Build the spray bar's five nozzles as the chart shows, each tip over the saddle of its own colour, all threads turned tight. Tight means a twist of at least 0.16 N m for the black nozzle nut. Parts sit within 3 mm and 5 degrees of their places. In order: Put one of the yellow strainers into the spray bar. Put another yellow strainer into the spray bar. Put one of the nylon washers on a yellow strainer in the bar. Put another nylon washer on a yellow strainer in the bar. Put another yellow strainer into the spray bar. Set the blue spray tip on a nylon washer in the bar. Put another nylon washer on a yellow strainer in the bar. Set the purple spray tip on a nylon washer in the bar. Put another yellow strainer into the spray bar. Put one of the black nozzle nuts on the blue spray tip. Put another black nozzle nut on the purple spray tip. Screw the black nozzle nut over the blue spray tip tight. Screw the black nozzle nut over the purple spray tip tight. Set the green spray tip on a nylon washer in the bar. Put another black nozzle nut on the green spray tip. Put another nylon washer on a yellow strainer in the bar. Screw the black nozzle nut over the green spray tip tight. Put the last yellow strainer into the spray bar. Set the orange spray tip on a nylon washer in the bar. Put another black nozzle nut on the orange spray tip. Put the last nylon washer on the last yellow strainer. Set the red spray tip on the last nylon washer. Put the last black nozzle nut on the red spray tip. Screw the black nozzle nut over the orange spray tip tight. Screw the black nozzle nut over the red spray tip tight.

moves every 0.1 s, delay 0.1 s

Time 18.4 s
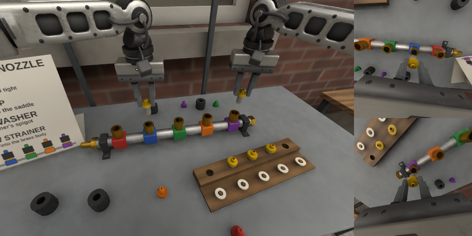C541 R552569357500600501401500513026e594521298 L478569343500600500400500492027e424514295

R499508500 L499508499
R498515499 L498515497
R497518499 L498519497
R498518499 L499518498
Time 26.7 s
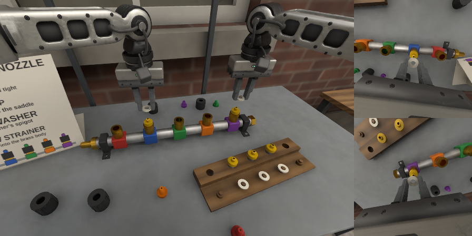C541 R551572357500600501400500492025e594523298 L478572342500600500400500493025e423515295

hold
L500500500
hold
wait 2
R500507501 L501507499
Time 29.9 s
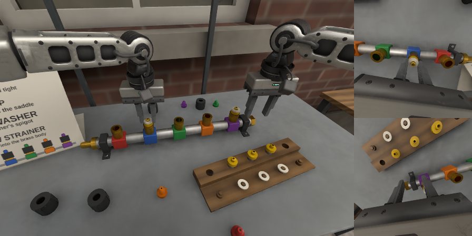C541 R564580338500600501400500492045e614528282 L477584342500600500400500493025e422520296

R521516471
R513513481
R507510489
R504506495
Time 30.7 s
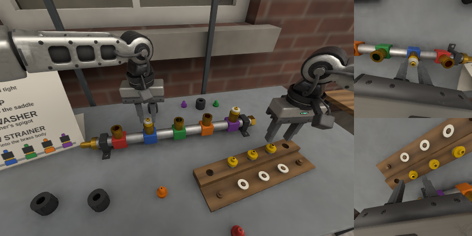C541 R573587326500600500400500492045e621531272 L477584342500600500400500493025e422520296

R500507500
R500513500
R500516500
R499516500
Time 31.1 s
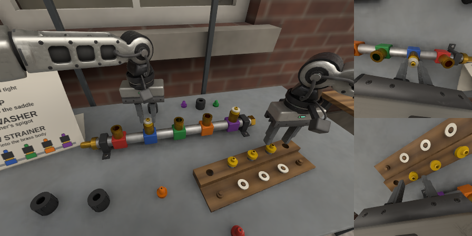C541 R573592326500600500400500492045e621532272 L477584342500600500400500493025e422520296

R500516500
R500515500
R500511500
R500507500
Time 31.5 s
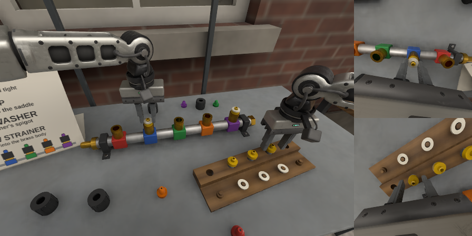C541 R573598326500600500400500492045e621533272 L477584342500600500400500493025e422520296

hold
hold
hold
R500500500500500500478 L500500500500500500520
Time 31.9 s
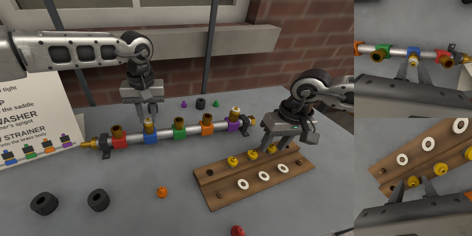C541 R573599326500600500400500492045e621534273 L477584342500600500400500493025e422520296

hold
hold
hold
R500495500 L500496500
R500488500499499500495 L500488500
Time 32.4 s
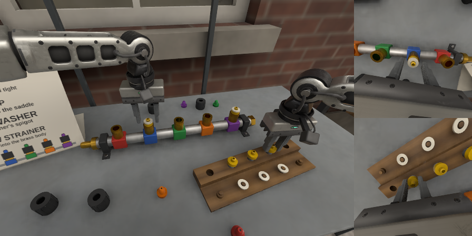C541 R573599326500600500400500492027e621534273 L477584342500600500400500493045e422520296

R494480501 L495483493499499500500
R483476505500500500500 L485484480498499500500
R471476508 L477489469497500500500
R462478511e480488528 L473495462495500500500
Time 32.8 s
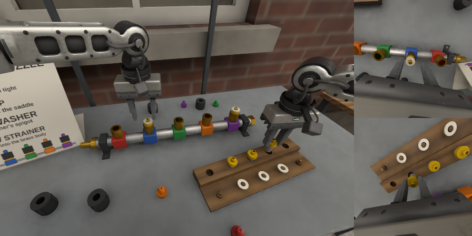C541 R570591327500600500400500492027e619532275 L475578338500600499400500492045e418517294

R457482513e475486531 L472500459493500500500
R456483514 L471502458493500500500
R455484513 L470504458492500499500
R455484513 L471505458491500499500e469503476
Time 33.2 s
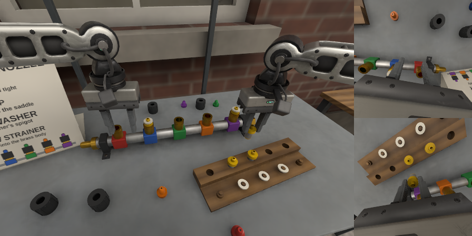C541 R552583332501600500400501492027e609526288 L463577321500600491400500492045e403516286

R455485514 L471507458491500500500e470503474
R455485514501500501500 L471507458492500500500e473505473
R455486513 L471508458492500500500
R455486513 L471508459492501499500
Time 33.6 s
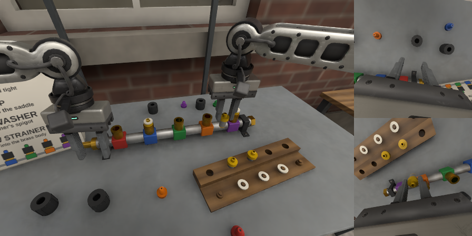C541 R530575338500600500400500492027e589522301 L449580300502598478400500492045e387519271

R455487514 L472509459492500499500
R454488514 L472511459492500500500
R459490512 L472512460493500500500
R467493509 L472514461494500500500
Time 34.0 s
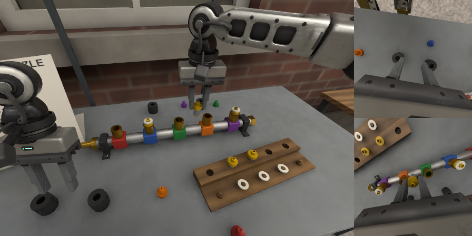C541 R513570344500600500400500492027e574520307 L438584285503595469400500492045e379524259

R478497507 L475515465496500500500
R488500504 L481514473
R495501502 L488512483
R498501501 L493510491
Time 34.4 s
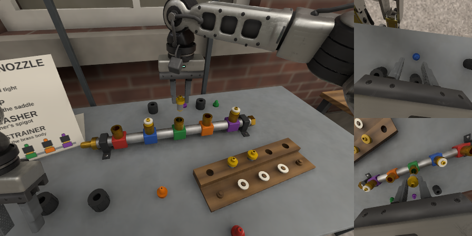C541 R502569347500600500400500492027e564520308 L428590270503593464400500492045e372530242

L496507496
L499504499
hold
hold
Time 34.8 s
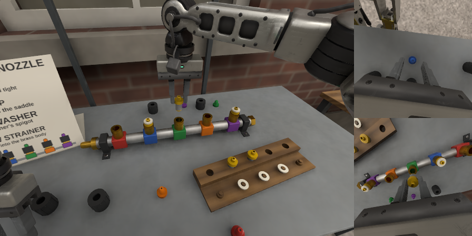C541 R502569347500600500400500492027e563520309 L426593267503593463400500492045e371532239

L500500500
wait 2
R500507500 L499505499499500500500
R501515499 L499510497
R501519499 L499512497
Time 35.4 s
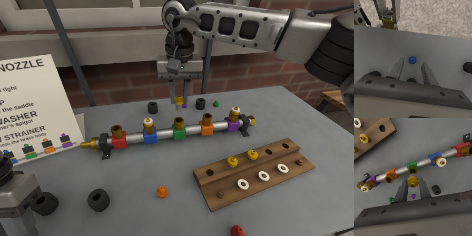C541 R502570347500600500400500492027e563520309 L425594267503593463400500492045e371532239

R500518499 L499512497
R499514500 L499512499
R500510500 L499512500
R500509500 L500512500
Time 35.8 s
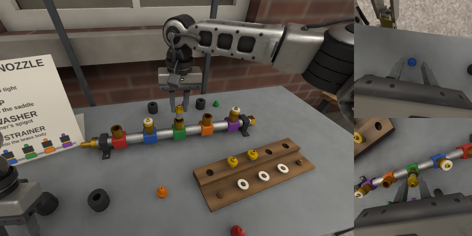C541 R502577346500600500400500492027e564524309 L425599266503593463400500492045e371533239

R500509500 L500512500
R500511500 L500509500
R500513500 L500506500
R500512500 L500503500
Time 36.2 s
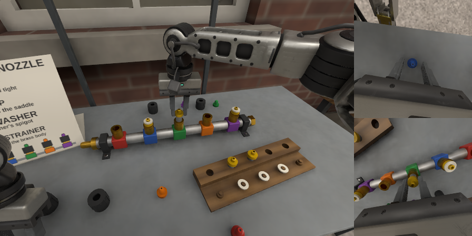C541 R502581346500600500400500492027e564526309 L425604266503593463400500492045e372534240

R500509500
R500506500
R500504500
hold
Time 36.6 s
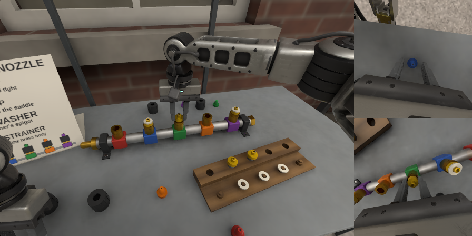C541 R502586346500600500400500492027e564528310 L425605266503593463400500492045e372534240

hold
hold
R500500500500500500518 L500500500500500500465
hold
hold
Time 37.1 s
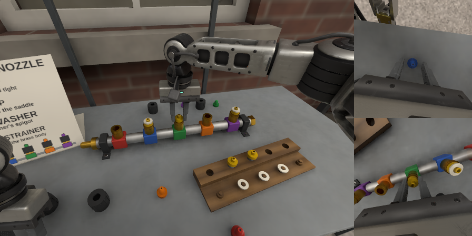C541 R502586346500600500400500492045e564528310 L425605266503593463400500492028e372534240

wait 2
L500500500500500500495
R500495500 L501497501500500500504
R500487500e500499500 L503490504e501494504
R503481496e504488498 L508484512e502491515
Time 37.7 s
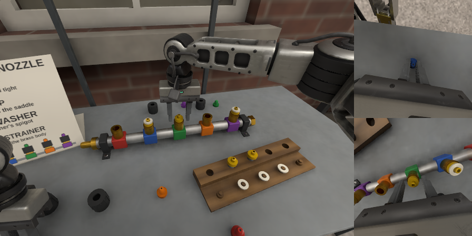C541 R502585346500600500400500492045e564528310 L425604266503593463400500492015e372534240

R509480489 L515482523500499500500e508489529
R514484481 L521481533500498500500
R519492475 L525479539500497500500
R522499473 L527479541500496500500
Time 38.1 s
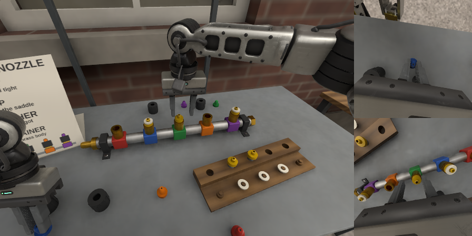C541 R505578342500600501400500492045e569523308 L431597275503593463400500491015e375530251

R524502473 L528479542500496500500
R525503474499501500500 L528480542501496500500
R526504475 L528481542501496499500e528486535
R526506476 L528481543500496499500e530486533
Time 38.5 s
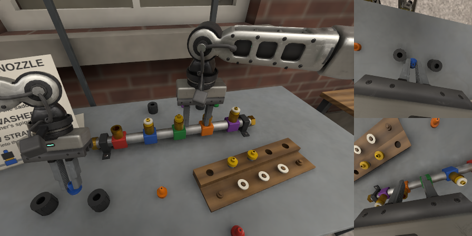C541 R515578330500600501400500492045e583523304 L443588293505593463401499485015e384525269

R527507478 L527481543500496500500
R528507479 L528481542500495500500
R530507480 L528482542501495500500
R530508481499501499500 L528482543501496500500
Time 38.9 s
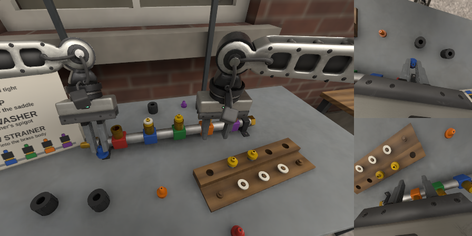C541 R527581321500600500400500493045e596524298 L455579312508592463402500478015e398520283

R531509483 L528482543500497500500
R532509485500501500500 L527483544500497500500
R532509486e526503473 L527484544501497500500
R532509487 L525487539501498500500
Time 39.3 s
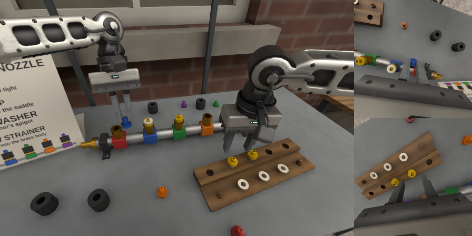C541 R541584313500600500400500494045e608527288 L467571331510592463404500473015e417519294

R532509488 L519491530
R531510490 L512495520
R529510492 L506498512
R523509494 L502501506
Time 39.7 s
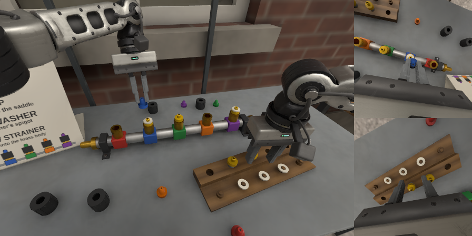C541 R556589308500600500400500494045e621530272 L476566345511592464404500472015e439520300

R514507497
R507505499
hold
R501501500
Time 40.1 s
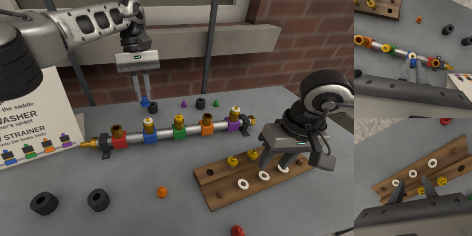C541 R562591306500600500400500494045e623532268 L476567345511593464404500472015e440520300

hold
hold
R500506500 L502508494
R499511500 L504517487
R499513500 L504520488
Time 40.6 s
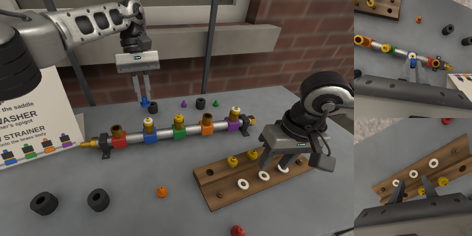C541 R562593306500600500400500494045e623532268 L477569344510593464404500472015e436521300

R499513500 L502518494
R500514500 L501514498e497502500
R500513500 L501510499
R500513500 L500507500
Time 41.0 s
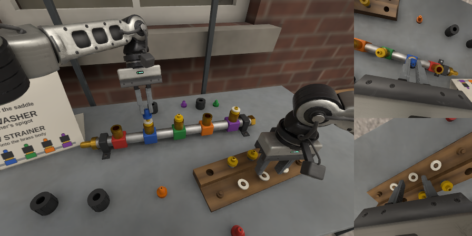C541 R561599306500600500400500494045e622534269 L478577341511593464404500472015e434523300

R500513500 L500506500
R500510500 L500504500
R500506500 L500503500
hold
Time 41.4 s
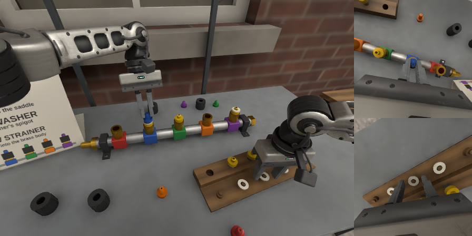C541 R561604306500600500400500494045e622535270 L478579341511593464404500472015e434524300

hold
hold
R500500500500500500478 L500499500500500500540
L500499500500500500540
L500500500500500500534
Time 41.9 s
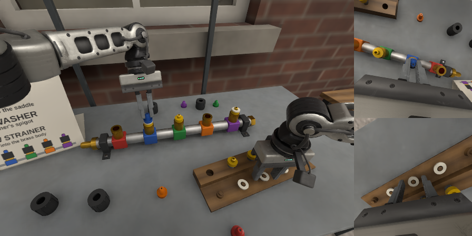C541 R561605306500600500400500494026e622535270 L478579341511593464404500472042e434524300

hold
hold
hold
R500495500 L500495500
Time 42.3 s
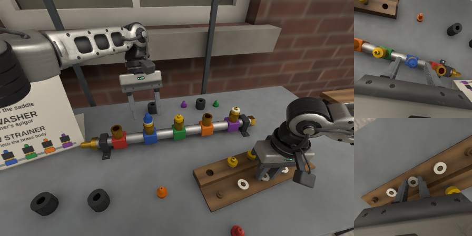C541 R561605306500600500400500494025e622535270 L478579341511593464404500472060e434524300

R500488500 L500488500
R494479502 L496480496501496500500
R484472504 L489476489502490501500
R473469507 L479481482503481501500
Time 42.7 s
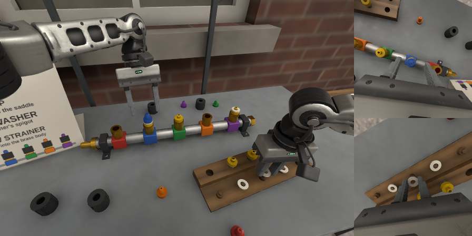C541 R558596307500600500400500494025e621533272 L475572339512593466406500465060e428520298

R464471510e477484534 L473492475504471502500
R460475513 L469501472505463503500
R458478516 L468506471505458505500e443488462
R458481518500499500500 L468509472504456506500e451489460
